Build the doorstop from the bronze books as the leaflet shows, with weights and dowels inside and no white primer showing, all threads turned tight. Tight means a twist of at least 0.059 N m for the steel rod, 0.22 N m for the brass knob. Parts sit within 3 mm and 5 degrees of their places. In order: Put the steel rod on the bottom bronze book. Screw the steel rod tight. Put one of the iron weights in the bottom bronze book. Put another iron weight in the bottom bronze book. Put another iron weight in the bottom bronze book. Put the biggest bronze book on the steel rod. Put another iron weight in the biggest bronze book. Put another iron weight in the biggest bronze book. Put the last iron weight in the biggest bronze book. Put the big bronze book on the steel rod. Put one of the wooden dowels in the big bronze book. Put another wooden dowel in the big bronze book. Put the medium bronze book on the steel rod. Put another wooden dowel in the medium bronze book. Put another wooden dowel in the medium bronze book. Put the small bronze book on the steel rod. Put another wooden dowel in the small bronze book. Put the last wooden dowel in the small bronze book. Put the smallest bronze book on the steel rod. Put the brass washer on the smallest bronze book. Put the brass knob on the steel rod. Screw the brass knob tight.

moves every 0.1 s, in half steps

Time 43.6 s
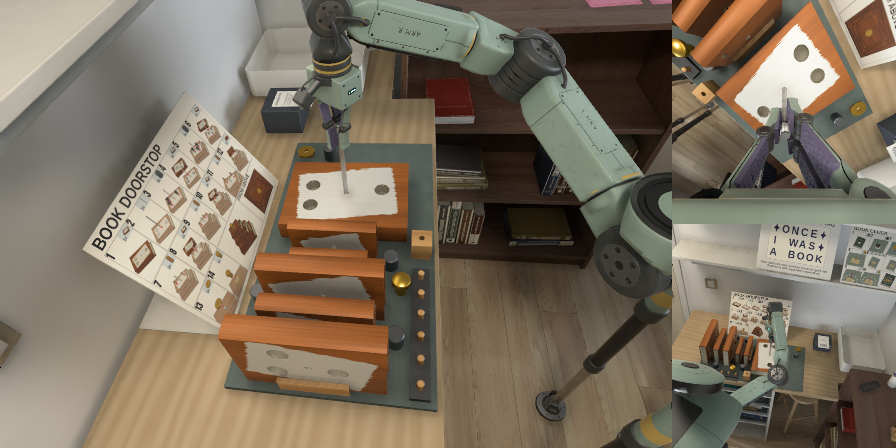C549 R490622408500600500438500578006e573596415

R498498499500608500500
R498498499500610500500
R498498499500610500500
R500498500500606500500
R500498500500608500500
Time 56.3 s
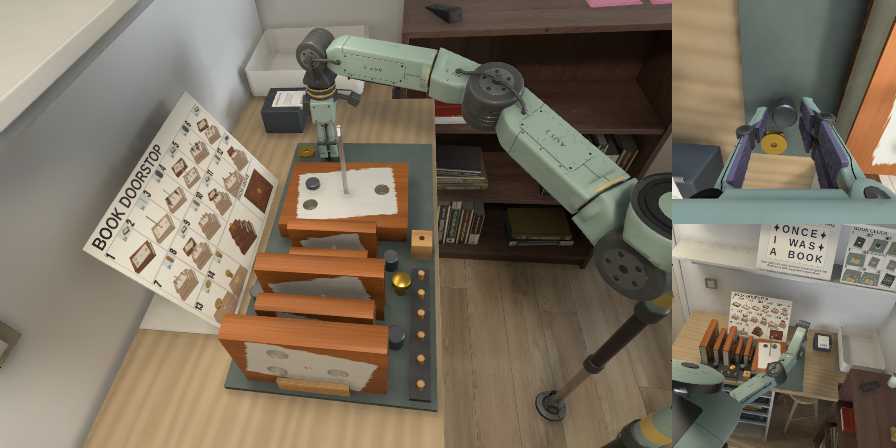C549 R480661454500600500495500400041e561609414

hold
hold
hold
hold
hold
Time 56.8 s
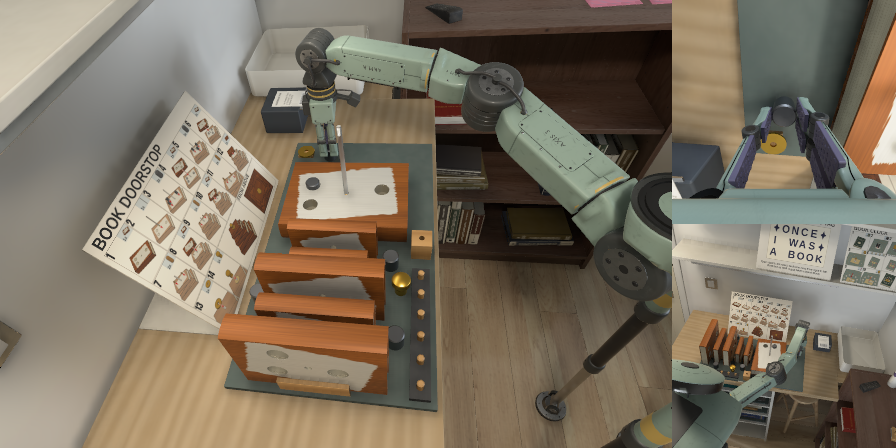C549 R479661454500600500495500400031e560609414

hold
hold
hold
hold
R502478501
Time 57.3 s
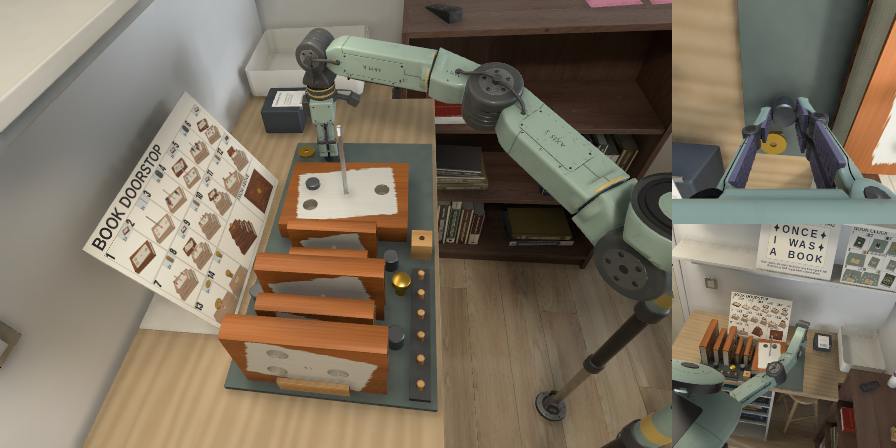C549 R479661454500600500495500400031e560609414

R505456497500496500500
R527436483500484500500
R550434471500476500500
R573446459500472500500
R583462446498472499500
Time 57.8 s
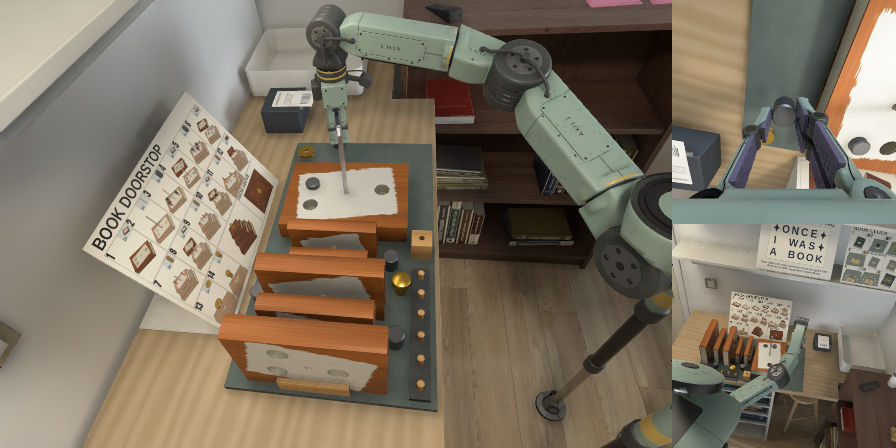C549 R489647448499600501510501401031e573600417

R583472433498472499500e606470522
R576476423497472497500
R558478413497472497500
R543478403497472497500
R529482398498470499500
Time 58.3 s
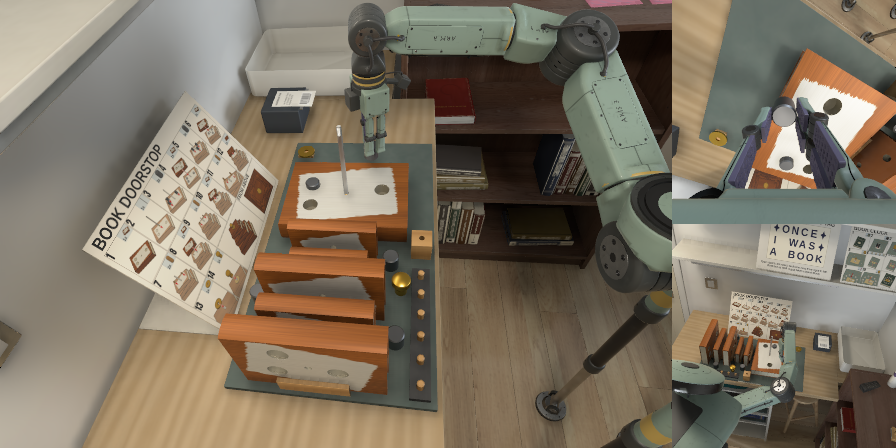C549 R506641427500600501536501407031e596592419

R521490401498470499500e517502504
R515506422498476499500e504526514
R509520448498484499500e499530514
R504522473498488499500e498520509
R500516490e499510504
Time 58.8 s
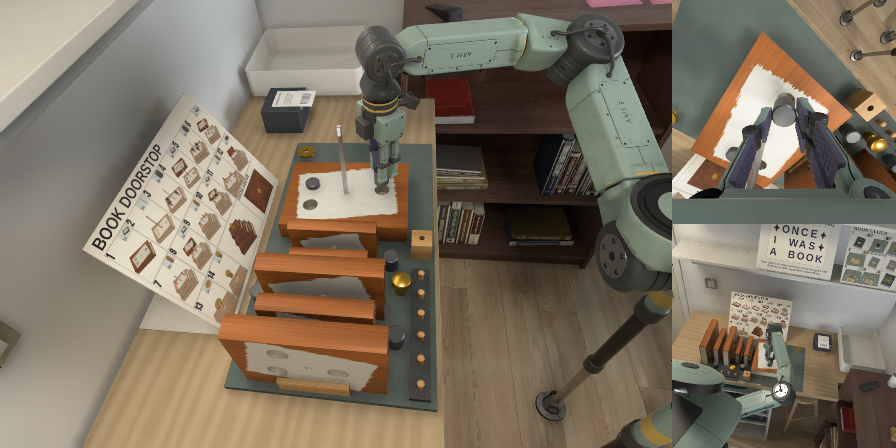C549 R510643409500600501553501415031e598595421

R500510497e500504503
R500504500499498502500
R500500500
R500500500500500500500
hold
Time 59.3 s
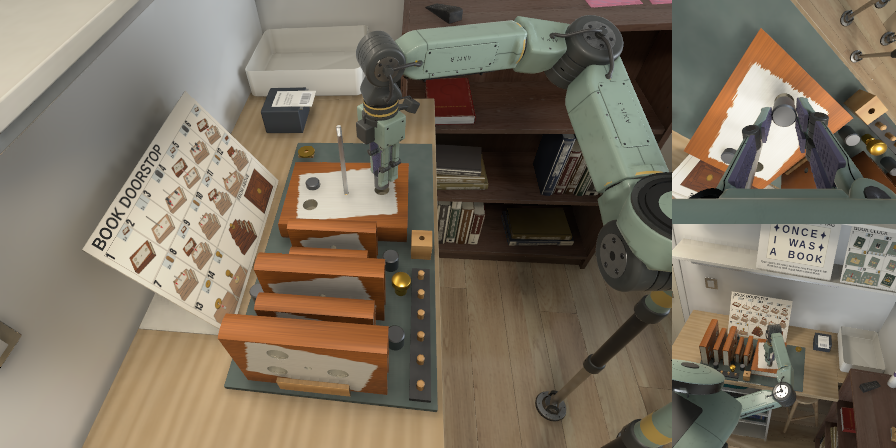C549 R510645408500600500555500416031e598596421

R500498500
R500500500
R500512500
R501524498
R501526498
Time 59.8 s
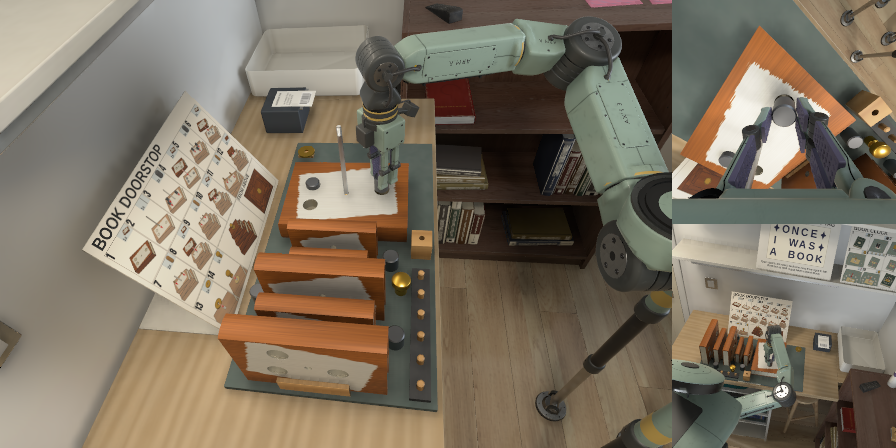C549 R510647408500600500554500416031e599597422

R502524501
R502526501
R501530498500500500510
R501520498
hold
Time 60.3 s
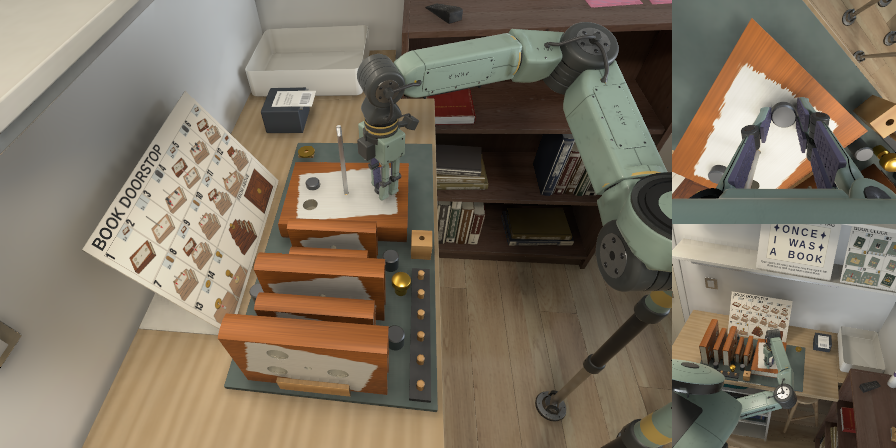C549 R510654408500600500554500416034e599600423

hold
hold
hold
R504482495
R509464489500498500500
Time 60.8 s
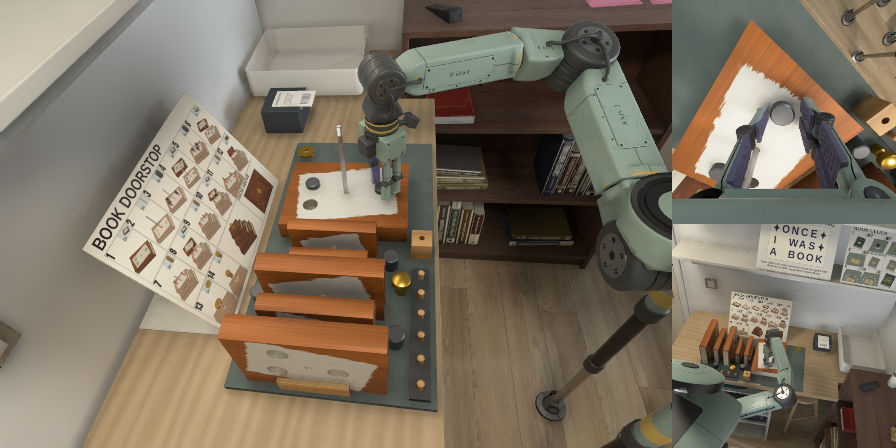C549 R510652408500600500555500416041e599599423

R523464475500490503500
R536478462503478505500
R538492459506462508500
R533504463510450510500e542520509
R530514463511444512500e540530512
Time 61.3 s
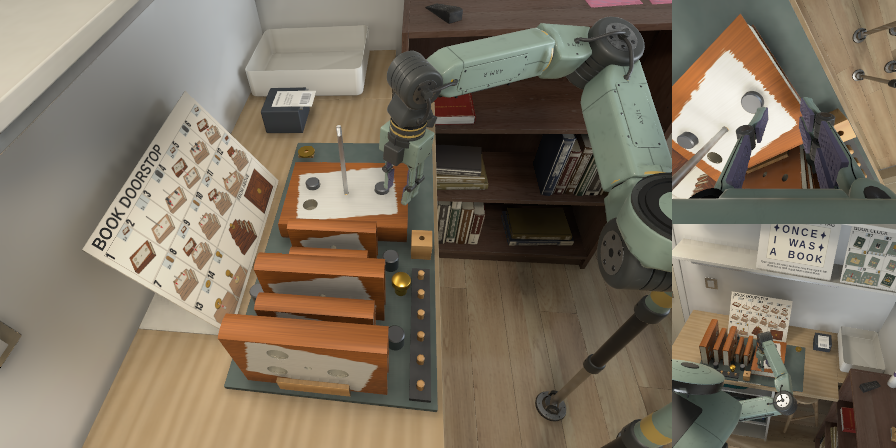C549 R519648398491599505578510438041e608598423

R528518459513440513500
R522514454512442510500
R514510445513444506500
R500504428508442496500
R489498416504442485500
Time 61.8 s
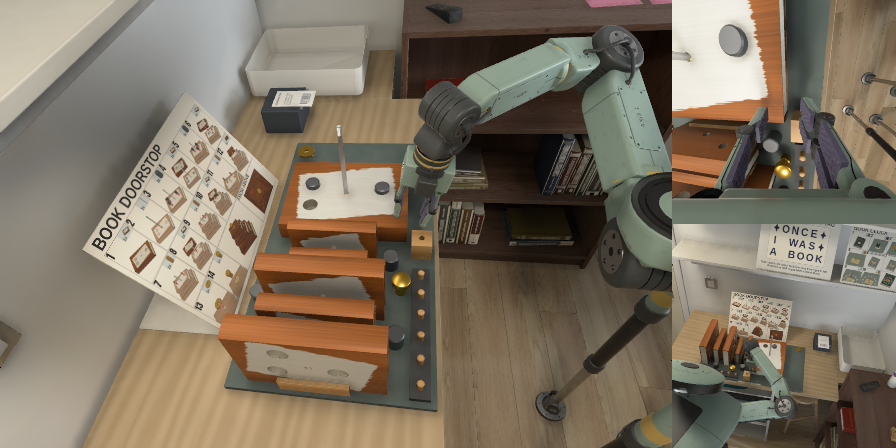C549 R522651382484598508598517489041e611603424

R477494411501444480500
R469494415498446480500e397494491
R465502433495446483500e402510490
R464512458496452486500e419522491
R470518486498464490500e450522495
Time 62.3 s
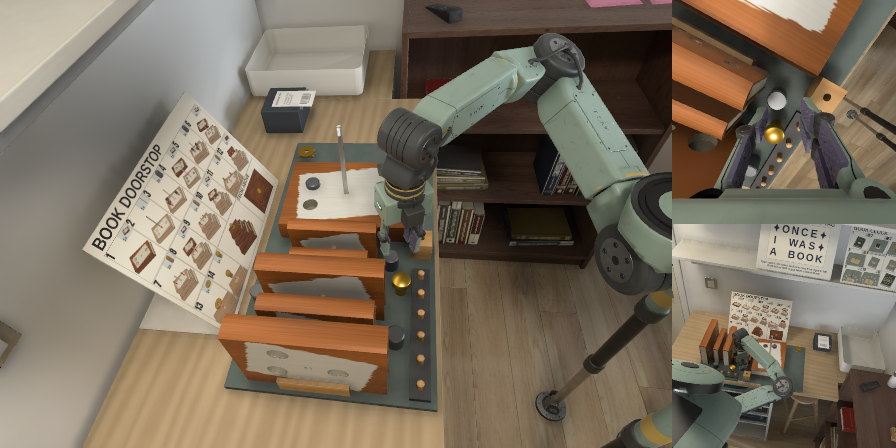C549 R514652365497600502593502536041e586603422

R479518501498476493500
R487512507498486496500
R492508506498492499500
R496506505
R497504503500498500500
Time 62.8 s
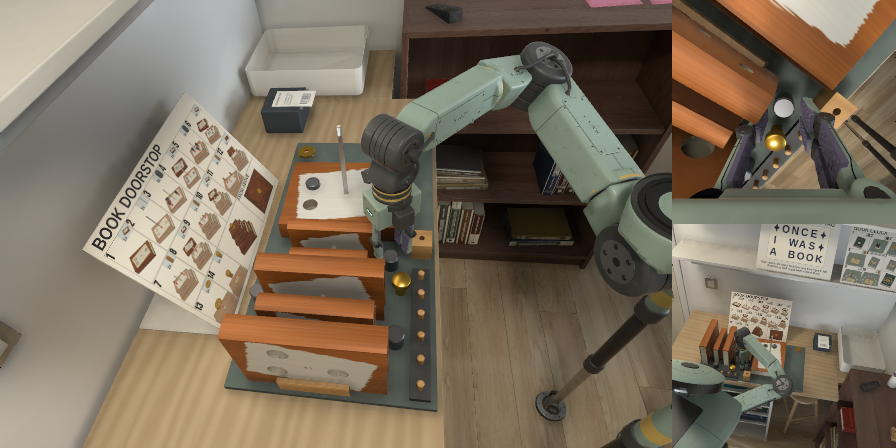C549 R511655366500600500589500545041e581606422

hold
hold
hold
R498514499
R498528499
R500532500
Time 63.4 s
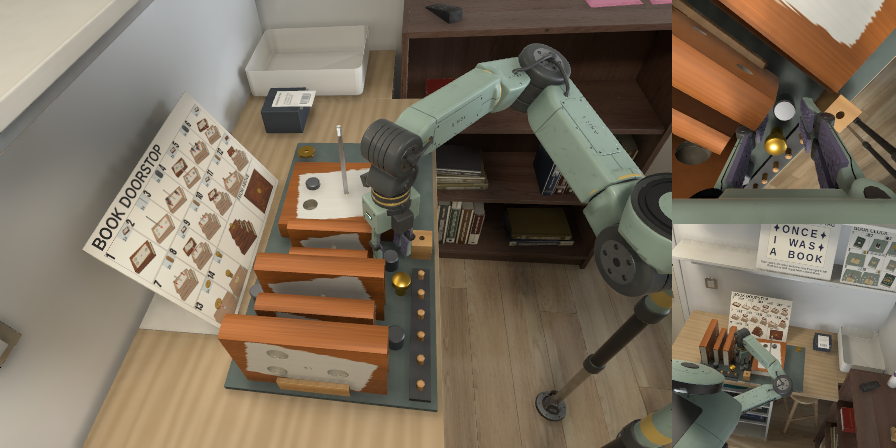C549 R511658366500600500589500546041e581607422

R500526500
R500514500
hold
hold
R500498500500500500460
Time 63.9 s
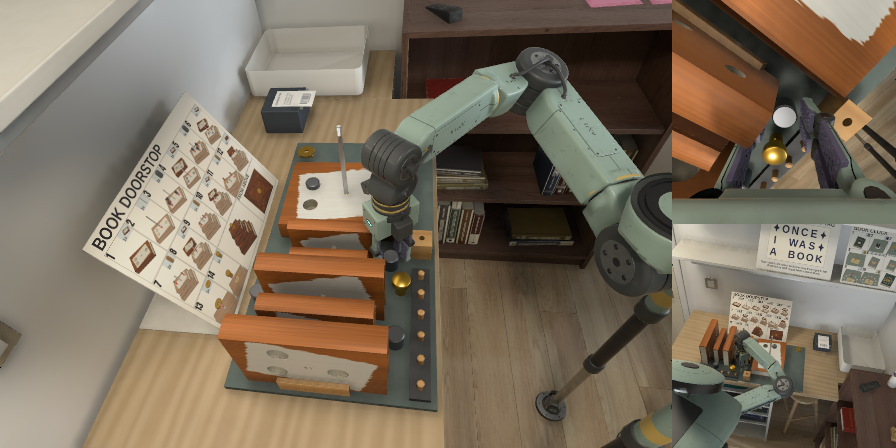C549 R511661366500600500589500546041e581609423

hold
R500500500
hold
hold
hold
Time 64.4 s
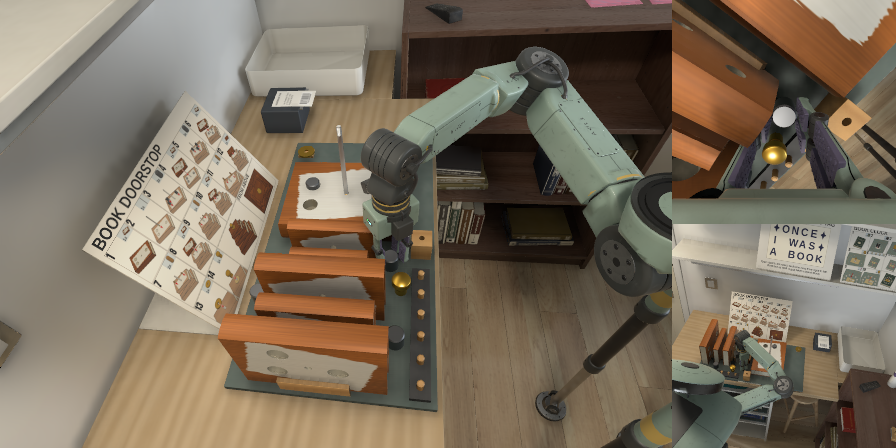C549 R511661366500600500589500546031e581609423

hold
hold
hold
hold
R500480500
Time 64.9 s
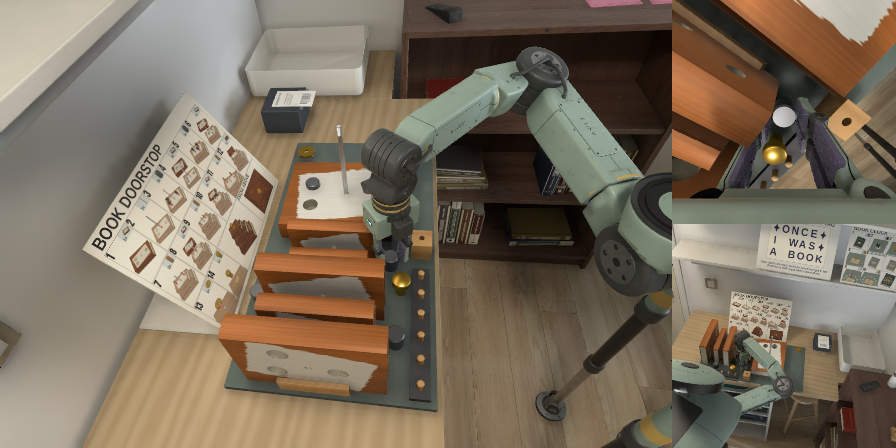C549 R511661366500600500589500546031e581609423

R500454500500504500500
R500426500500508500500
R500406500500512500500
R496396502500516500500e500454482
R488396508500518500500
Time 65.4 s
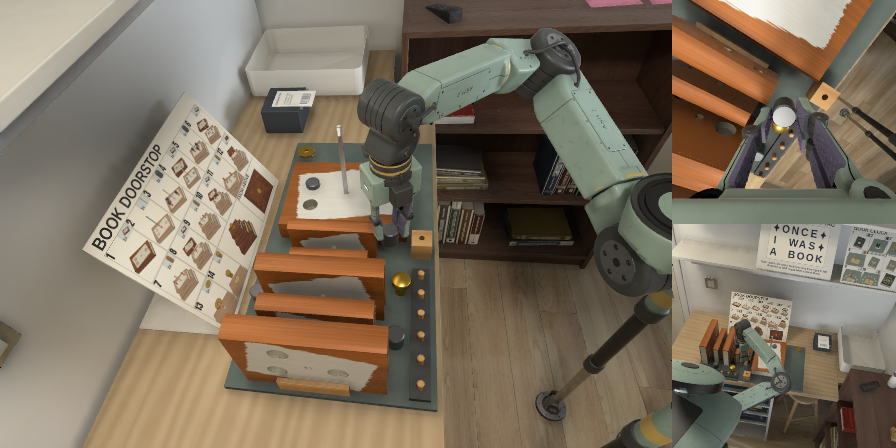C549 R510638367500600500593500536030e582599419

R470412524500520500500
R450428542500522500500
R433462557500520500500
R423490563502518501500
R419506568502516501500
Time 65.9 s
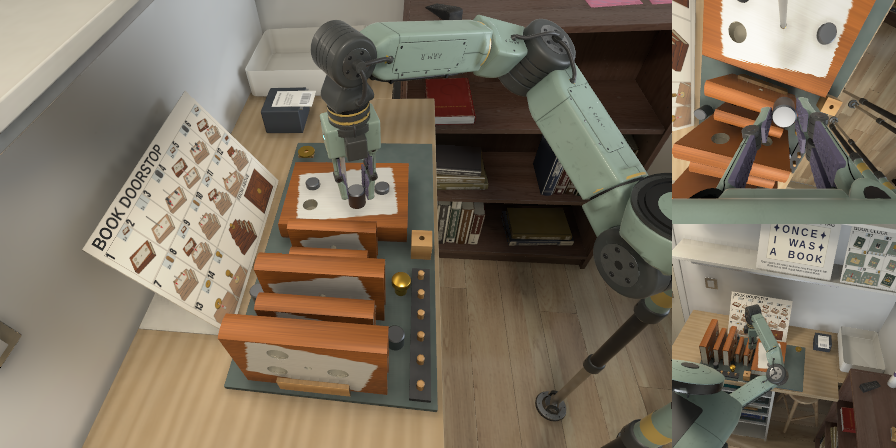C549 R494626380501600500598499518031e575592414

R418512570502516501500
R418516570500516503500
R421524565500516503500
R429542558503518503500
R440560552503520503500
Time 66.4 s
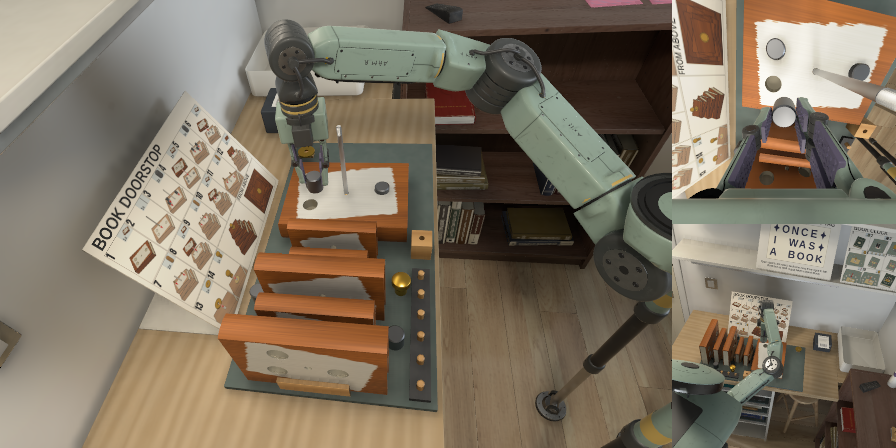C549 R474633397501600499600500503031e561596409

R461562532502516501500
R482554516502510501500
R493538505502506501500
R499522502
R500508500
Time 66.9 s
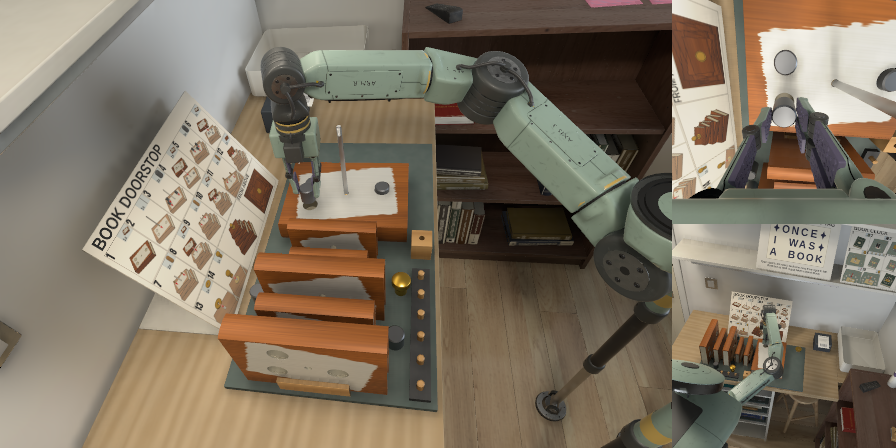C549 R470644401500600500600500495030e558602409

R500504500e499510504
hold
hold
hold
hold
R502512501
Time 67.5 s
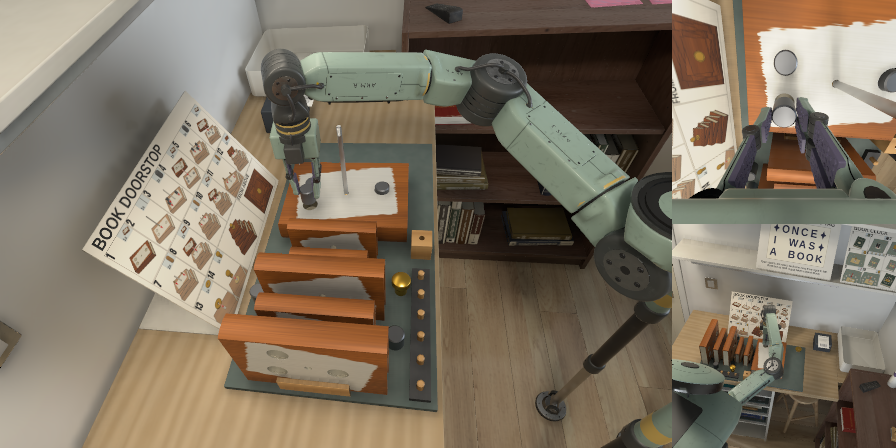C549 R470645401500600500600500495030e558603410

R502526501
R502528501
R500526500
R500528500
R501528498500500500511
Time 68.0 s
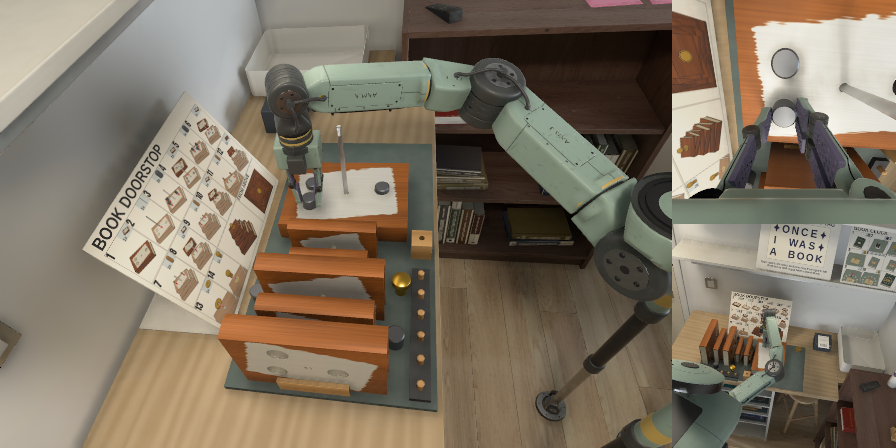C549 R470652401500600500600500495031e559606412

R503518500
hold
hold
hold
hold
R500476500500496500500
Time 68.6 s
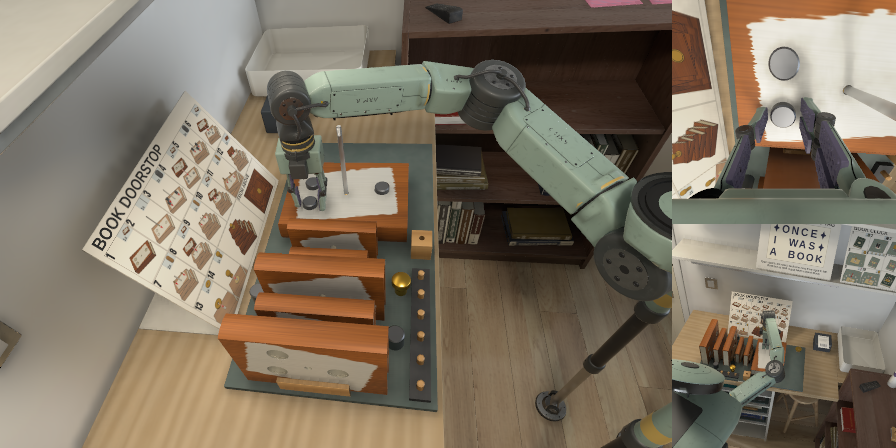C549 R470654401500600500600500495042e559607412

R498450496500490500500
R495426483500476500500
R494414467500462500512
R488422441500454500500
R483438419502450501500
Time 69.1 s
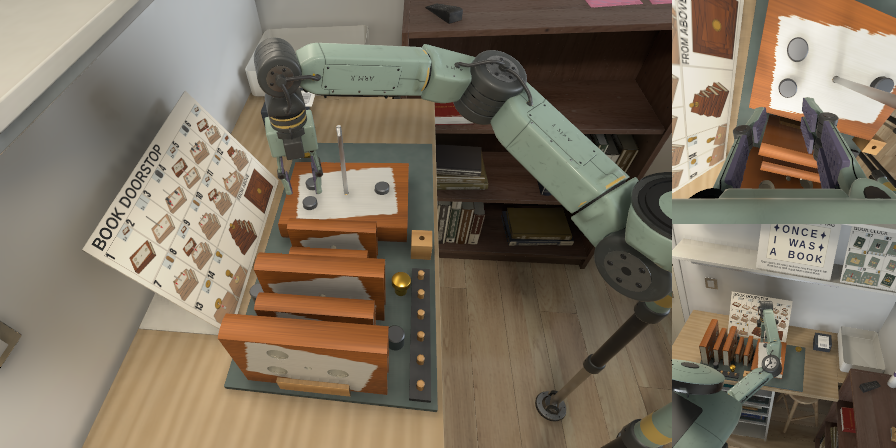C549 R469636394500600499598500521049e555599406

R479456403503452500500
R480470398501458498500
R478476394498458499500
R478478397500458500500
R478476394500458500500
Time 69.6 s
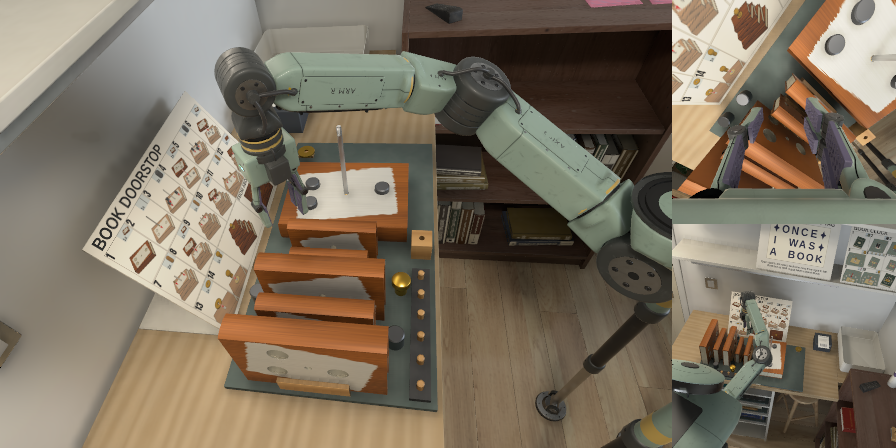C549 R463627367500600500581500559054e544595394

R479476393500458500500
R478476397499460502500
R478476397499460502500
R478476394500460500500
R478478394500458500500
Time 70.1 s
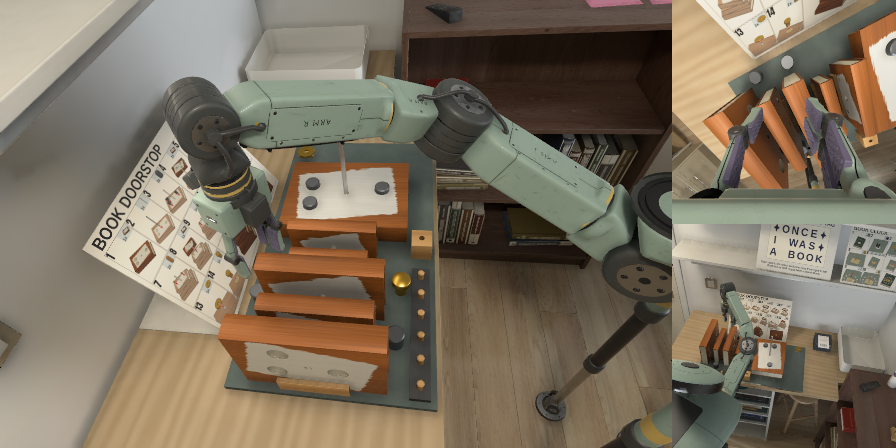C549 R457620338500600500552500585054e533593374

R478486400499456502500
R481494407499454502500
R484508428500462500500
R489520450502472501500
R493522477500484503500
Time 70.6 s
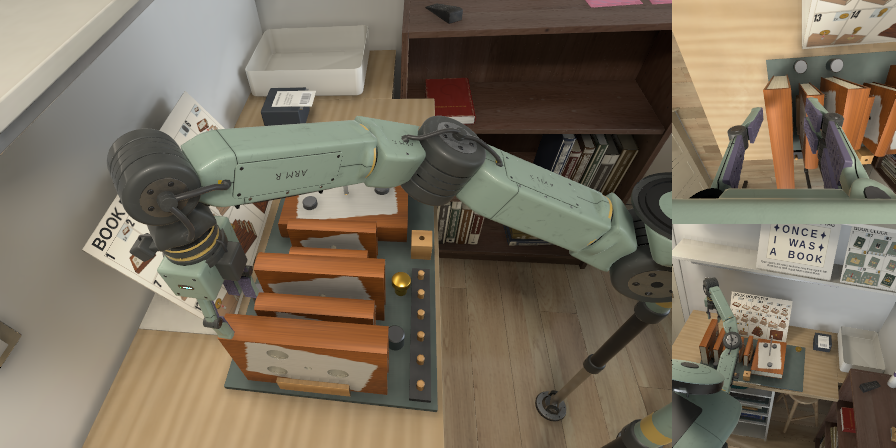C549 R452620316500600500518500598054e526594355

R498516493499492502500
R500510500500496500500
R500506500500498500500
hold
R500500500
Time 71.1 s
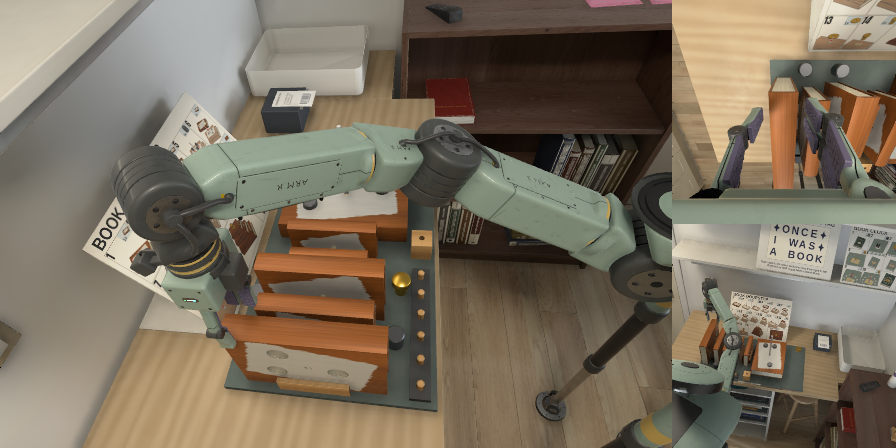C549 R452623316500600500514500599054e526595356

hold
hold
R500518500
R500538500
R500550500
R500550500
